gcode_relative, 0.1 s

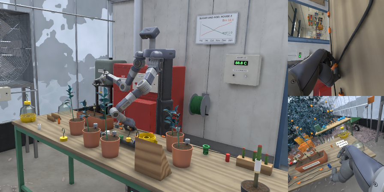R 472 -363 283, 0 84 -54, 100 0 0, 22, tips 16 21 106, 16 73 108, 6 43 74, -10 40 66, -21 39 60. L 325 293 0, -24 -55 -80, 92 -40 -1, 2, tips 18 -35 105, 18 -60 107, 7 -43 68, -10 -40 62, -22 -40 55. Base. Camera 890 2060 624, -35 -92 -18, -94 35 3

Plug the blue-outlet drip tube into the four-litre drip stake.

T2 G91 G1 X0.0 Y0.0 Z0.0 A0.0 B0.0 C0.0 S4.8
